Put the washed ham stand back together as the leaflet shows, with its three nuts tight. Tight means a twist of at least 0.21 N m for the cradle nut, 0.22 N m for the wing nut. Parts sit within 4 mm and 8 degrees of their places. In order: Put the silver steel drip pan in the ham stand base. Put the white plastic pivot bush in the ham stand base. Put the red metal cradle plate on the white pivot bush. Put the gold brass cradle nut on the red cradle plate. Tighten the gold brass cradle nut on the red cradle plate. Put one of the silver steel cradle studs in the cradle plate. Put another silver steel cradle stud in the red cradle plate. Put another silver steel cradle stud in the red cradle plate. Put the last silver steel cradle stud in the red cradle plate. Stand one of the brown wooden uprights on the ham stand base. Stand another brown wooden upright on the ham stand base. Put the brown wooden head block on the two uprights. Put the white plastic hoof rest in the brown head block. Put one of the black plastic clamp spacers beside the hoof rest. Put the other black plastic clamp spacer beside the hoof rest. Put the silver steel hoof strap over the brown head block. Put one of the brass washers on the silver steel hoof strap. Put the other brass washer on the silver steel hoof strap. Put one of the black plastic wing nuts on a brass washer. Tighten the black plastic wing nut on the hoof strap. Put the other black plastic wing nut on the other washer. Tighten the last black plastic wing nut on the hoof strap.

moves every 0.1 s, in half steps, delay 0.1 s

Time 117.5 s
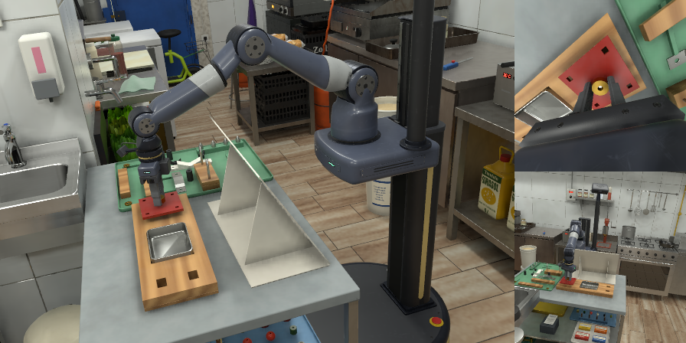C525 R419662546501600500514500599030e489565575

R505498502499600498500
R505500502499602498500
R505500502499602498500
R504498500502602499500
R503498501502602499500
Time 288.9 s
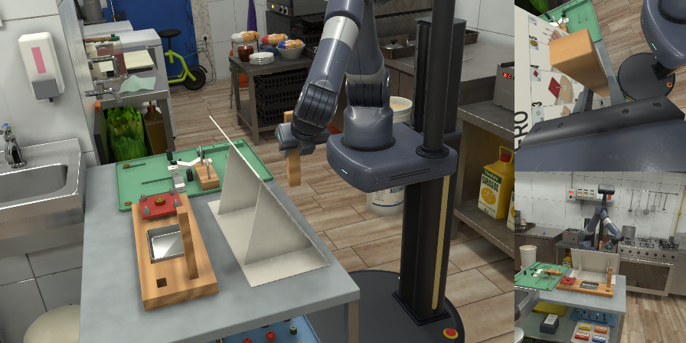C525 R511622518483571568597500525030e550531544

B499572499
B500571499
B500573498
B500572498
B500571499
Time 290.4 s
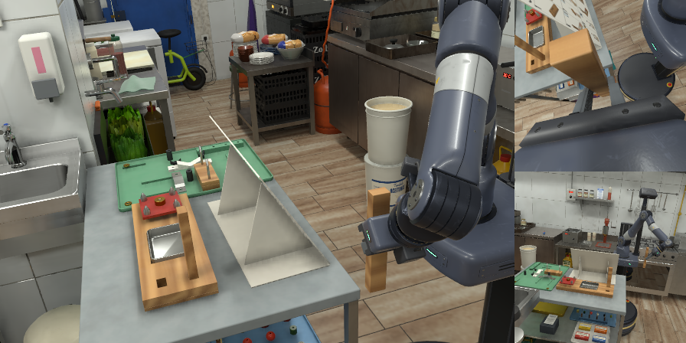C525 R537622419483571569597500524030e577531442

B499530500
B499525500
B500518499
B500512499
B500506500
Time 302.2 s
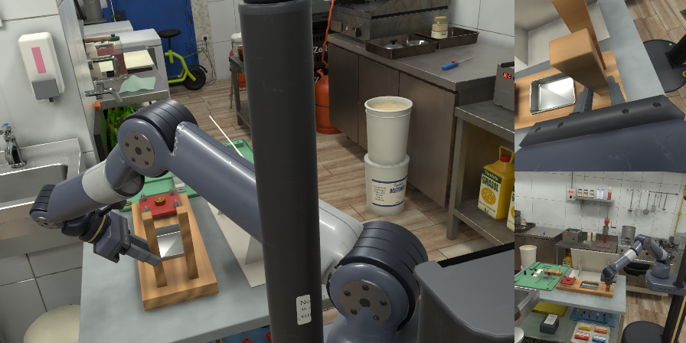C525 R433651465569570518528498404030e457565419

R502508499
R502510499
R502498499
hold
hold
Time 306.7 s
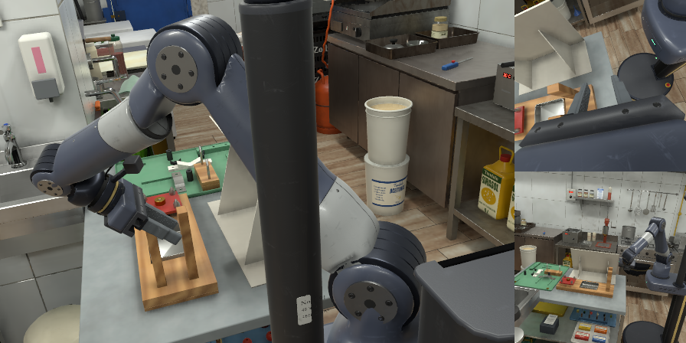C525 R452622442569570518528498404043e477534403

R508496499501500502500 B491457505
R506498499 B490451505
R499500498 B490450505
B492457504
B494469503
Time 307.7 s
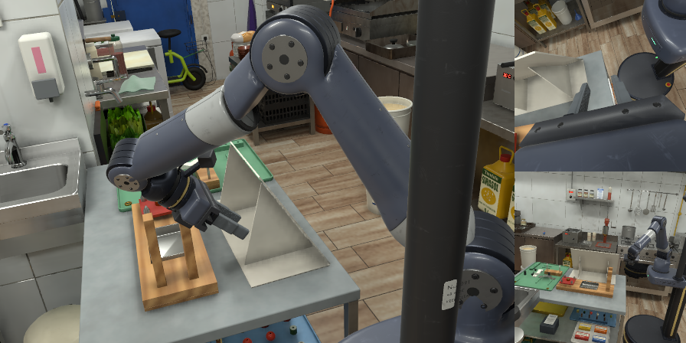C525 R481622442568570520530498405043e508534403

hold
hold
hold
B500499502
B500496507
B500491514
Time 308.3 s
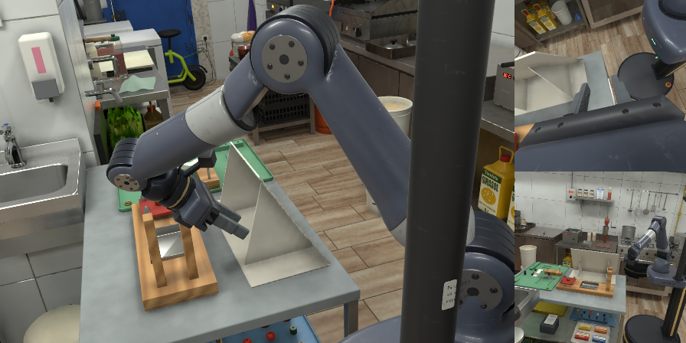C525 R482622442568570520530498405043e508534403

B500487521
B500483528
B501480533
B501476540
B501472546
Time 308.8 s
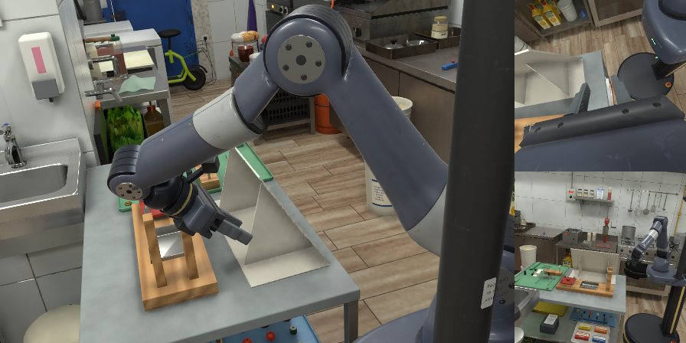C525 R483622437566570525537498407043e512534401

B501469551
B502466557
B502463561
B502460566
B503458569
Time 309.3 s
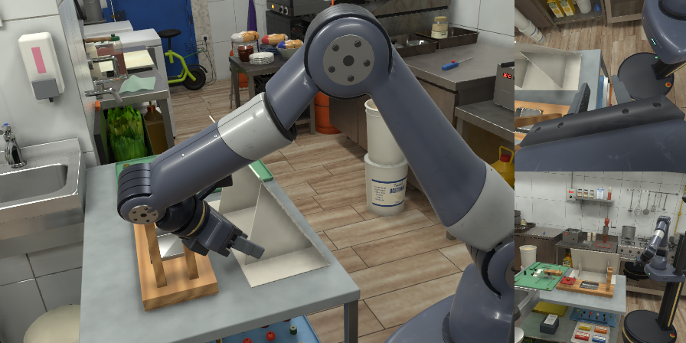C525 R487622425559570539556498417043e523534396

B503456573
B503454575
B503452579
B504452580
B504451582
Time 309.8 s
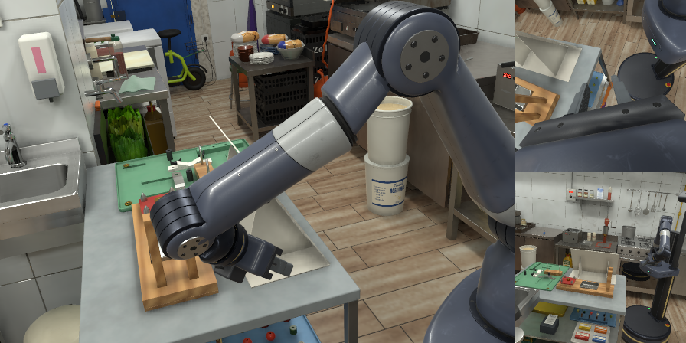C525 R497622411546570554577498437043e540534393

B504450583
B503450583
B504449585
B504450583
B504450582
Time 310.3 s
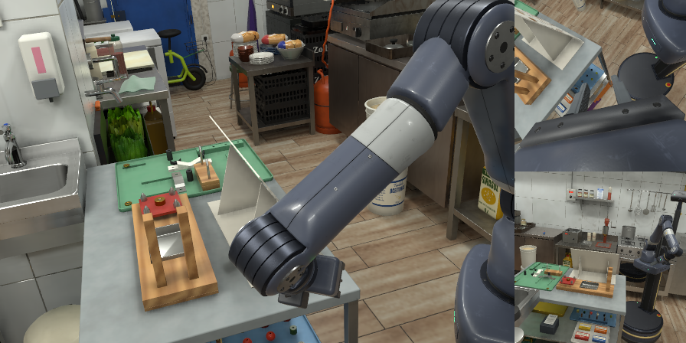C525 R512622399527570566593498464043e558534395

B503452579
B503454577
B503455574
B503457570
B502459568
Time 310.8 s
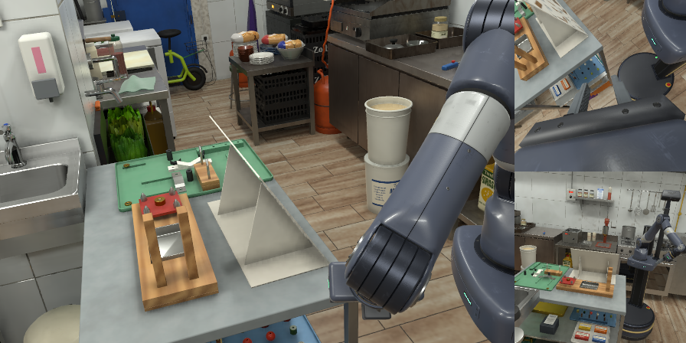C525 R529622393506570571600498494043e574534403

B502462564
B502466557
B502468553
B501472547
B501474542
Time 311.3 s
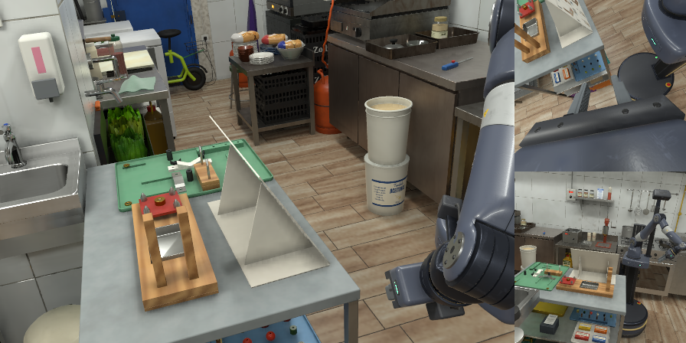C525 R542622391490570570599498515043e584534412

B501479535
B500483529
B500486523
B500490516
B500494509
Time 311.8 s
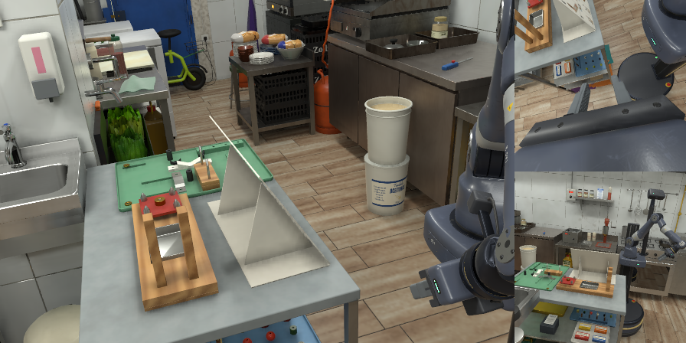C525 R551622392480570568595498530043e589534418

hold
hold
hold
B500499500
B500493500
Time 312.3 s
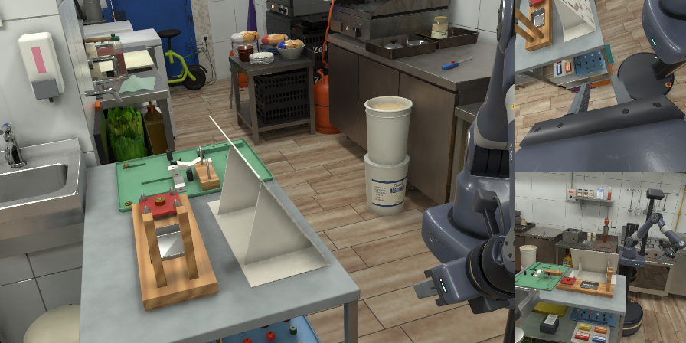C525 R552622392479570568595498531043e590534419

B500484499
B501474499
B501465499
B501457499
B501449498
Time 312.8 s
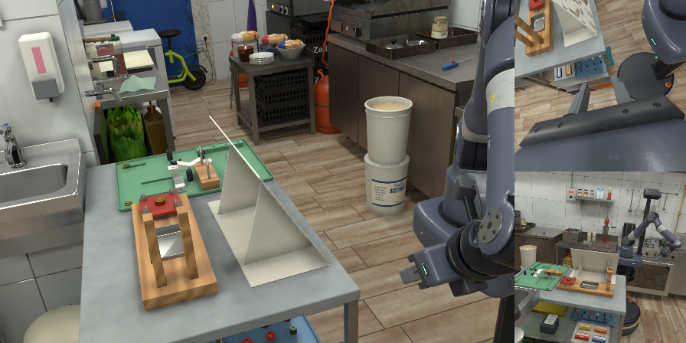C525 R549622400479570568595498531043e586534429

B502444498
B502439498
B502434498
B501432498
B501433497
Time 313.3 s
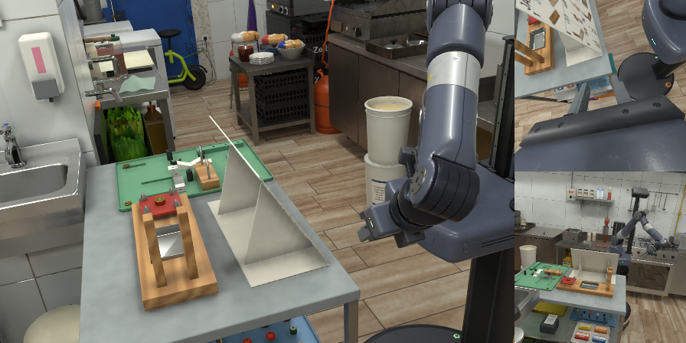C525 R539622430480570568595498530043e576534460

B501434497
B502438498
B502441498
B501447498
B501452499
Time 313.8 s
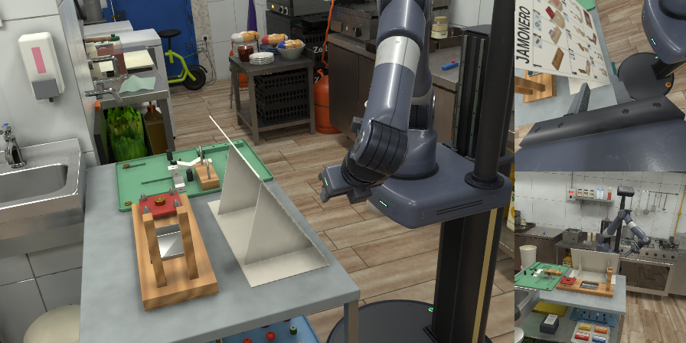C525 R526622468480570568596498529043e565534494

B501461499
B501470499
B501480499
B500489500
hold
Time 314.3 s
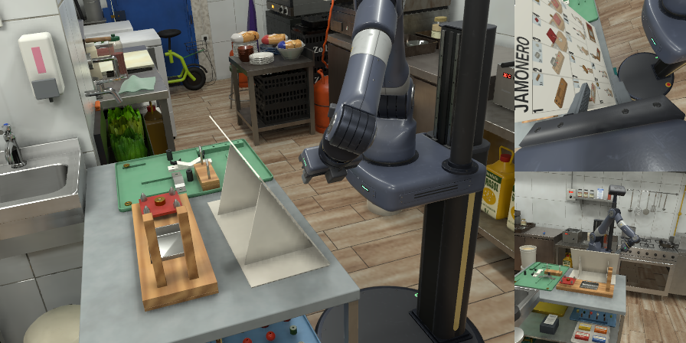C525 R520622488481570568596498529043e559534513

hold
hold
hold
hold
R494496511498496496500
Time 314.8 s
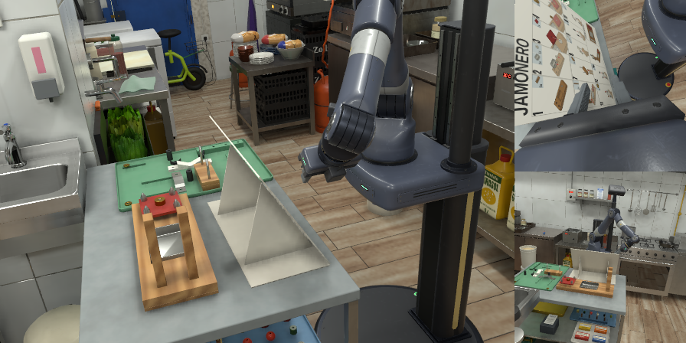C525 R520622488481570568596498529043e559534514

R488492521498490490521
R481488535498482481500
R474484549497472473500
R464478562494464468500
R459476569492462464500
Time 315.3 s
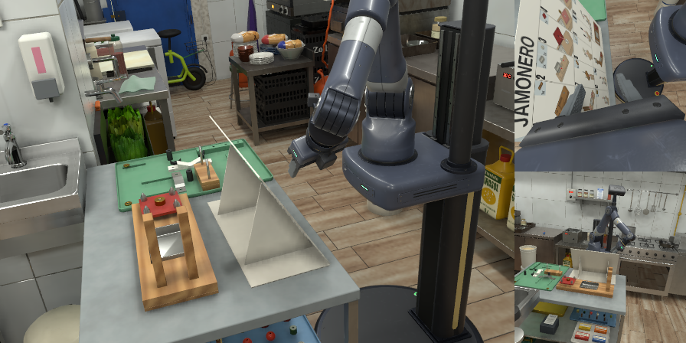C525 R516620495481574564590486542062e558529521

R458476572492458464500
R459476569493456466500
R459478569494456468500
R458480567493456470500
R462482566491456471500
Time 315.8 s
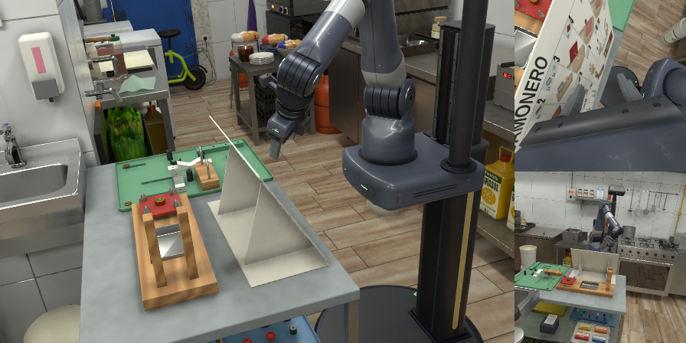C525 R503613515485585550554464576064e559520540

R463482565492458473500
R463484563493458475500
R462484561492456477500
R464484560493456479500
R465484560491458480500
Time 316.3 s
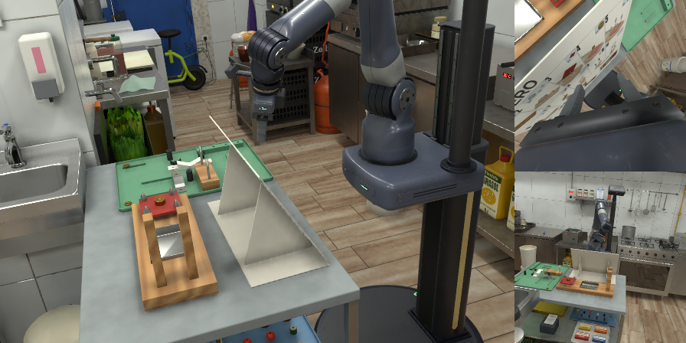C525 R493609532489592537509464593064e561517553

R465486560492458482500
R465486558493458484500
R466484557491456484500
R466484557491456484500
R466484557492456486500
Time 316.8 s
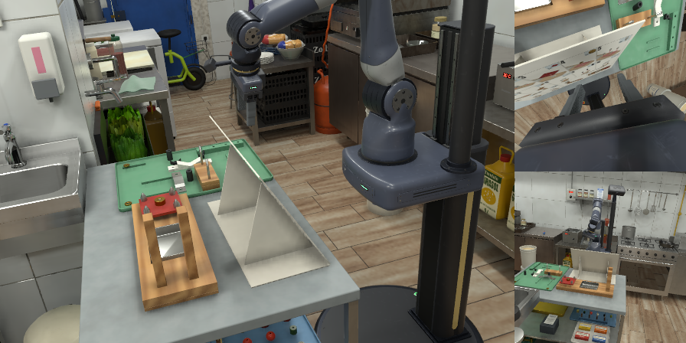C525 R483605548492597524466475590064e562516560

R465488558490458487500
R465490560490456487500
R465492560489454490500
R465498558490454492500
R464504560488454492500
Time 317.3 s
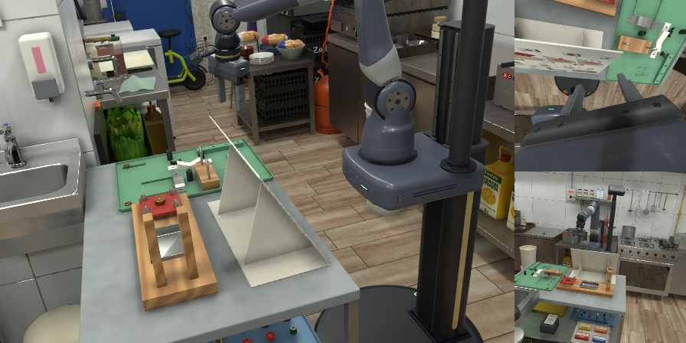C525 R473602564496599511429489570064e557517564

R462514561488452492500
R464524560487450495500
R464542560487450495500
R465558558488454497500
R467576552488458499500
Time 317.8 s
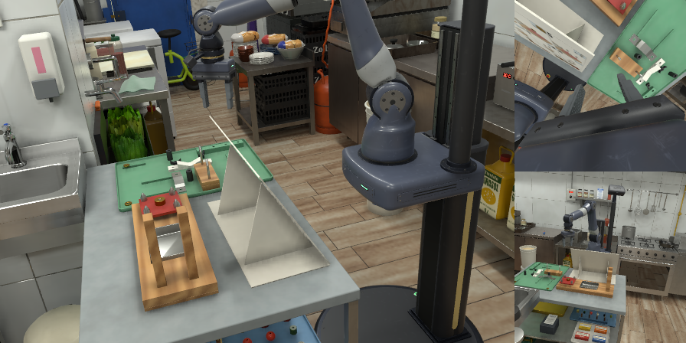C525 R464608579500600498407501536064e544522571

R469590547487462501500
R473602543489466500500
R476608539489468500500
R478602534490472502500
R481590531493476503500
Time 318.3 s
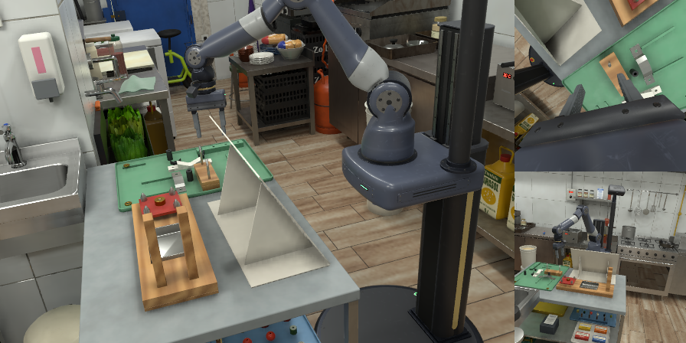C525 R455637593504599486400503498064e525534581

R486576526495480502500
R489564520495482502500
R490552518495486502500
R491548515496488502500
R491540513496488502500
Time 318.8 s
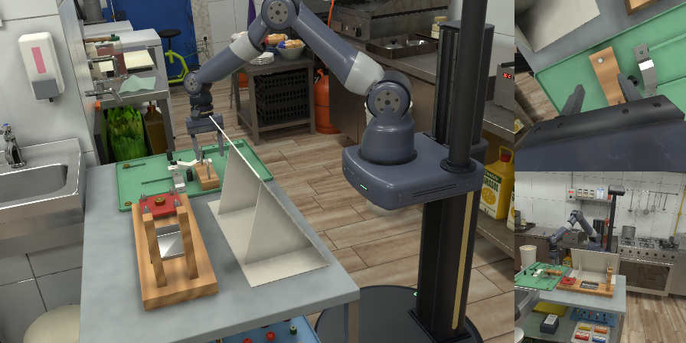C525 R451656599505598481402501481064e513547588

R494532511496490502500
R496522511498494501500
R498514505499496503500
R501506502
R502500499500500500500
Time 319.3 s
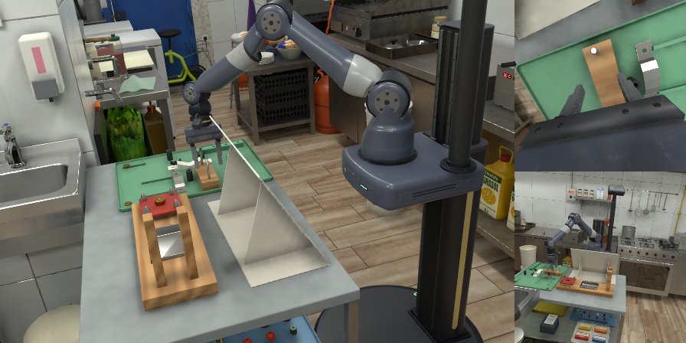C525 R449663601505598479403500474064e509553591

R502498499
hold
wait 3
R504498498
hold
hold
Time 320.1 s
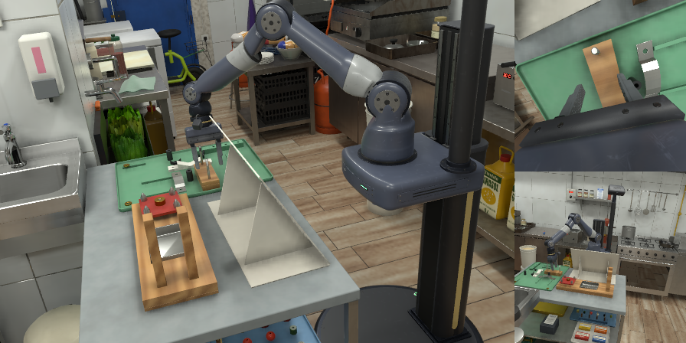C525 R450663601505598479403500474064e509553591

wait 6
R497498499
R495498498
R490502498500498500500
R488504497
R490510498500498500500
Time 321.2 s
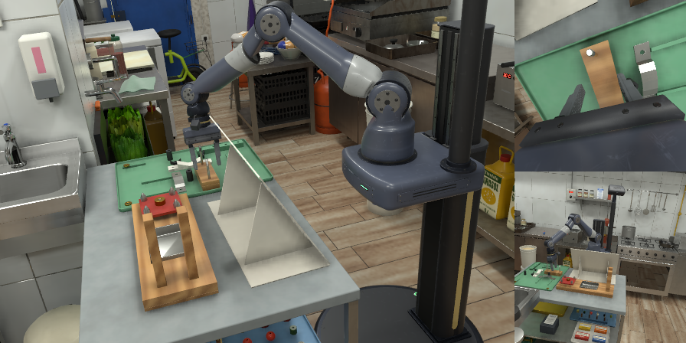C525 R448663601506598479404500473064e508554591

R495516498
R499520498
R500520500
R501516502
R503510501
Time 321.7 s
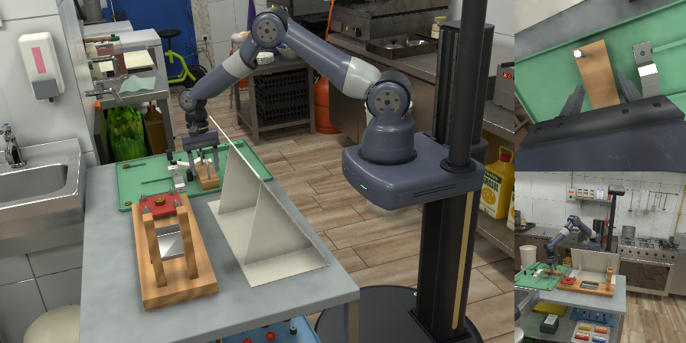C525 R446668600506598479404500473064e506558591

R502504499
hold
R502498499501500502460
R503498501501500502460
R502498499500500500460
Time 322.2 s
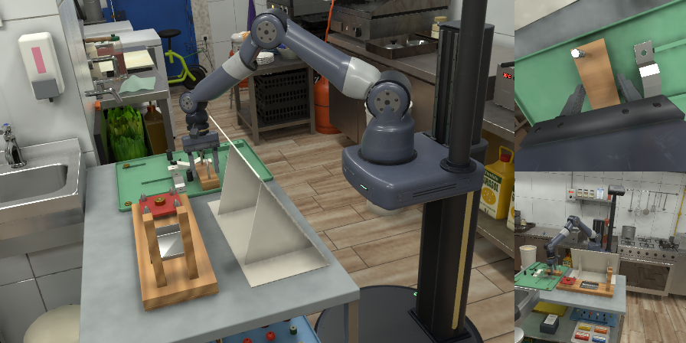C525 R446670600505598479404499473058e505559591

R502500499500500500460
R502500499500500500490
R503500501500500500490
R503500501500500500490
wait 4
R502494499
R502486499
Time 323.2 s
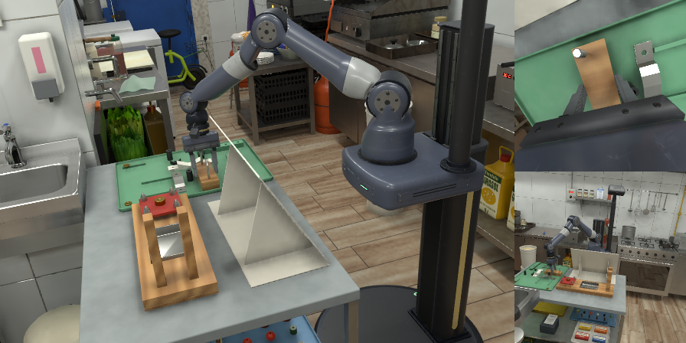C525 R446670601505598479404500473054e506559591

R500470500
R501456497
R501434493500502500500
R501416488500504500500
R501400482500506500500
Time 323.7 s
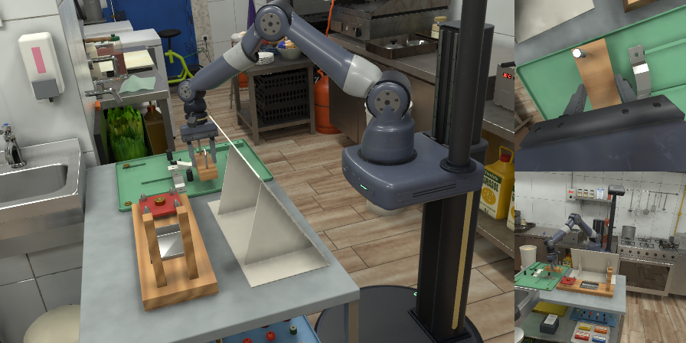C525 R446661600505598479404500473054e508554590

R503390477500508500500
R503384477502508499500
R500382476502508499500
R500382476500508500500
R502384475500508500500
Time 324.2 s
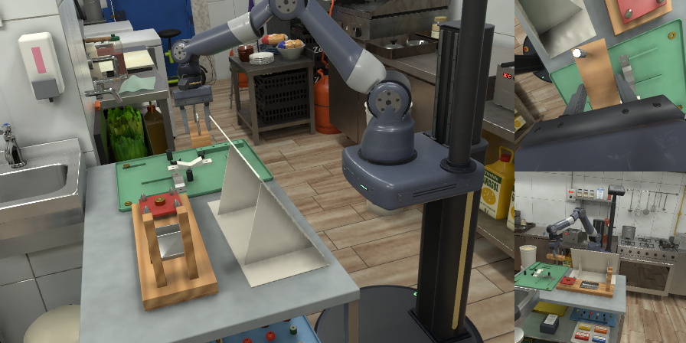C525 R445628593504598480402500481054e518540584

R501384473502510499500
R499388470502512499500
R500402456500514500500
R500424441502520499500
R499448421502528499500
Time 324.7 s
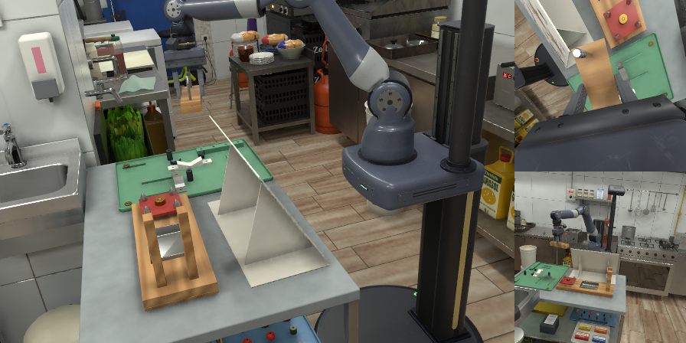C525 R445599584502598481400501493054e526532578

R497470402502532499500
R497488392502536499500
R496496385503538501500
R497500381503540501500
R496502385500540500500
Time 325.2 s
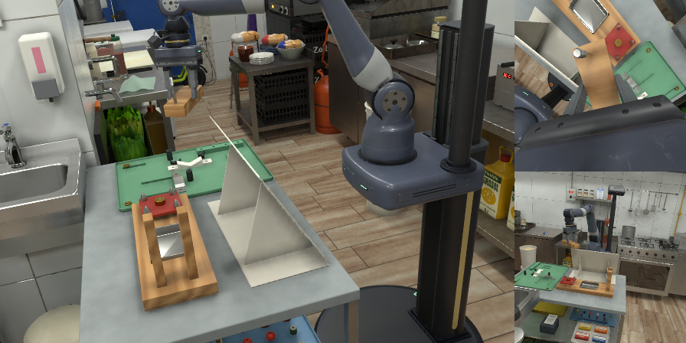C525 R443594555497599484403501526054e530529567

R496504385500540500500
R496506385501540502500
R496514385499540503500
R497520387498538501500
R497526392498538501500
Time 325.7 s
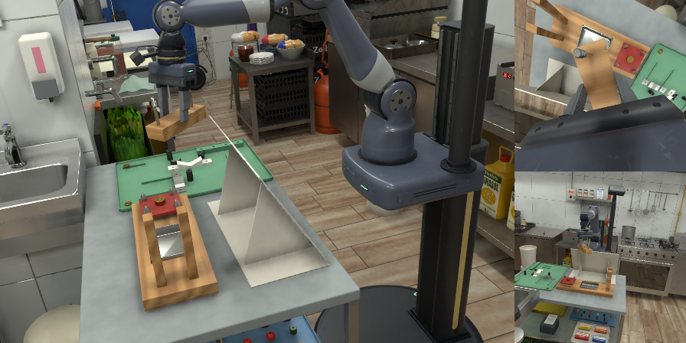C525 R442597522491599488420500560054e529531553

R496534390499540503500
R496536390497538503500
R496534390497538503500
R497532396496536502500
R498532404497534503500
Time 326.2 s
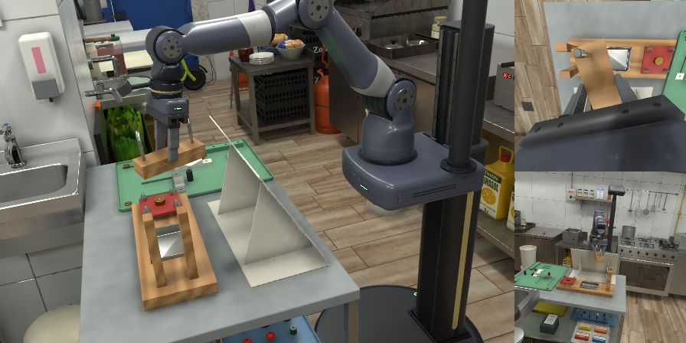C525 R440606494486599491445500583054e524539538

R499530415497530503500
R499526426497526503500
R499522445496520502500
R499516463496514502500
R500508476498508501500
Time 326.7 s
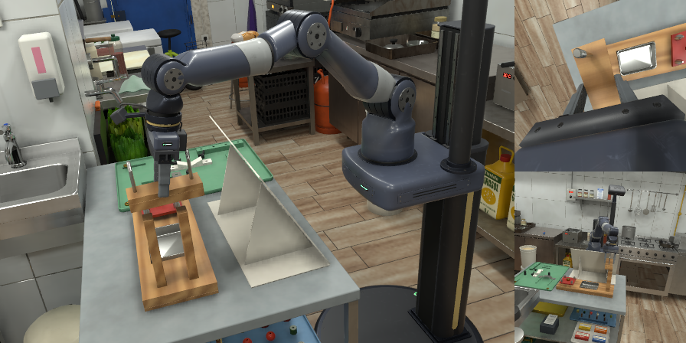C525 R439615471482598494470501595054e520551524

R501504487498504501500
hold
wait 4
R502496504
hold
hold
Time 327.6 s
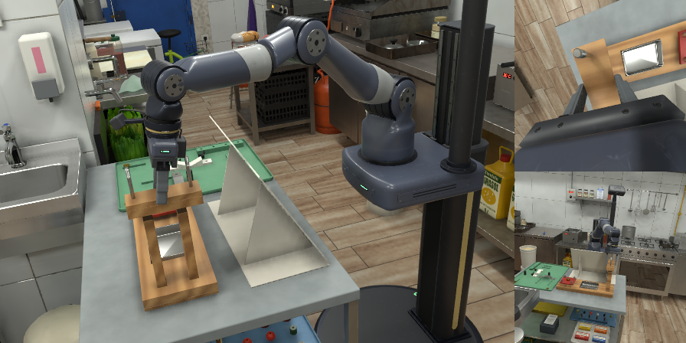C525 R439616468481598493473501596054e519554522

R502496504
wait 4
R502498504
R501502502
R498504501
R498506501501500502500
R498508501
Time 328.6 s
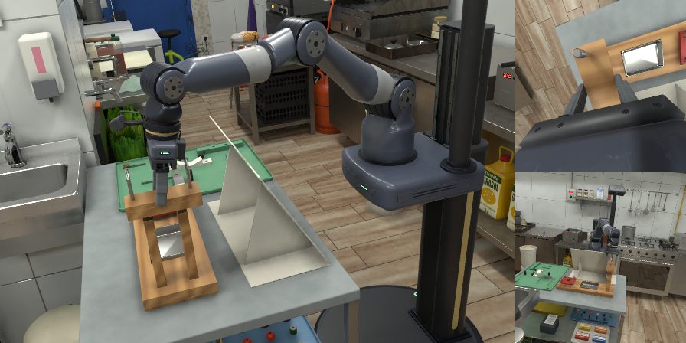C525 R439617468481598493473501596054e519555521

R500508500
R501508502502500499500
R501508502
R501508502
R502506504
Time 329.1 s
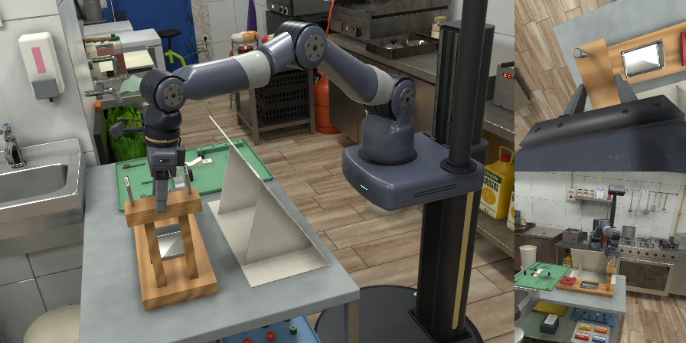C525 R438621467481598495473500596054e518557520

R502506504
R502508504
R501508502
R501508502
R503508503
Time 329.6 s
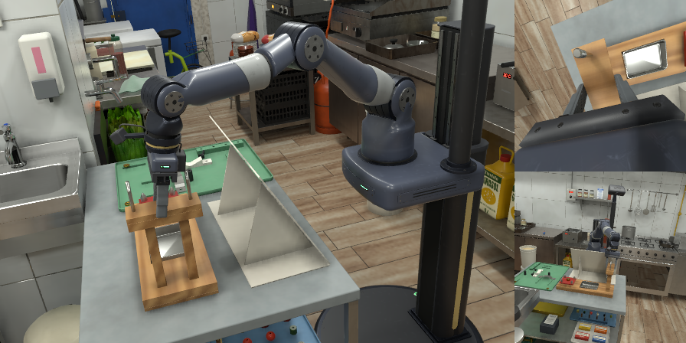C525 R438623467481598495473500596054e518557520

R503508503
R501506502
R501508502
R502510504
R502498504
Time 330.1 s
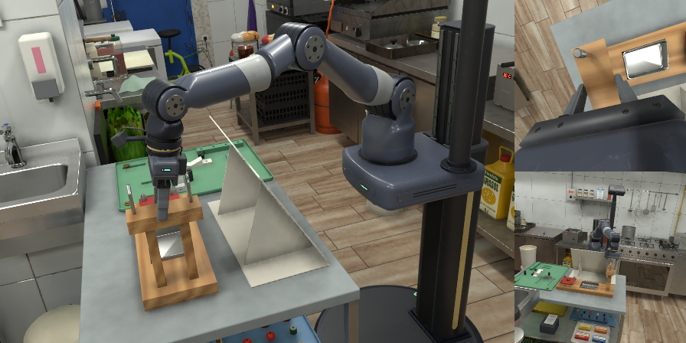C525 R438625467480598495473500596054e518557520

hold
R501498502
hold
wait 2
R503498503500500500514
R503498503500500500513
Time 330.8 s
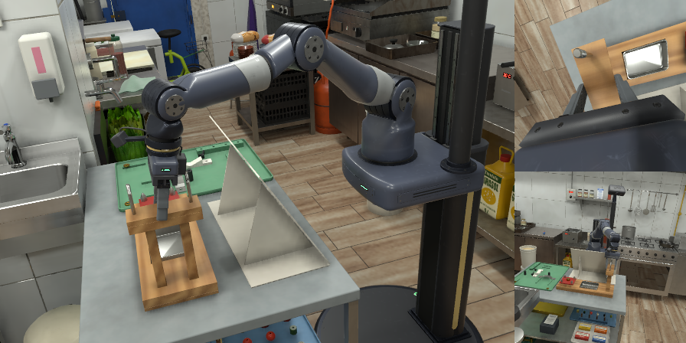C525 R438625467480598495473500596054e518557520

hold
hold
R502496504
R502488504
R502476504
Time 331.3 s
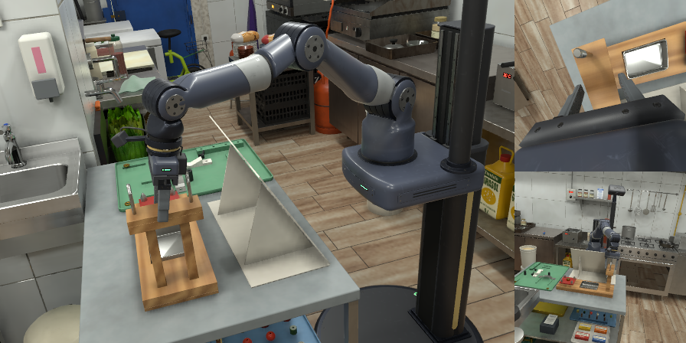C525 R438625467481598495473500596067e518557520

R501462502
R501456502
R503464503
R503476503
hold
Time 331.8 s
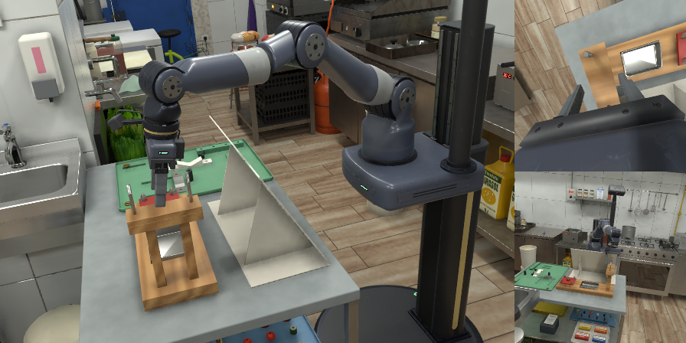C525 R438616467480598495473500596067e518556521

hold
R502498504
hold
R501496508
R501496522
R498494540498500501486
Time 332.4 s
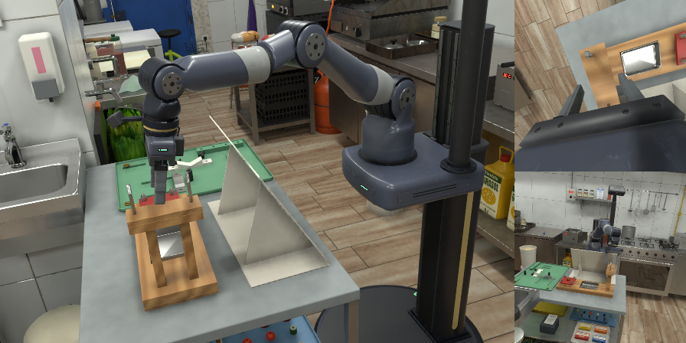C525 R438615468480598495473500596067e519556521

R497494567
R498494593
R498496613500502500500
R495500625
R495506630
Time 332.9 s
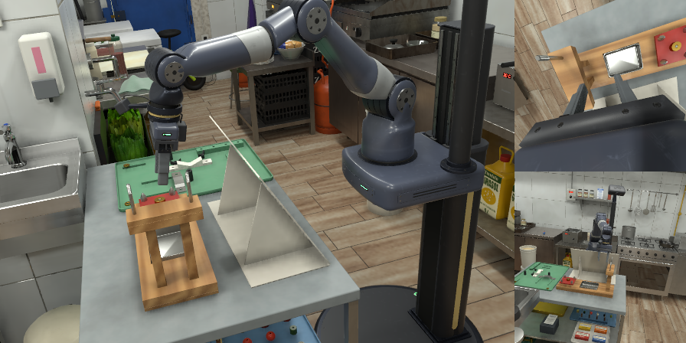C525 R438614484480598494473500596053e522543533

R497510633
R498510631
R498508631
R497508629
R496510631
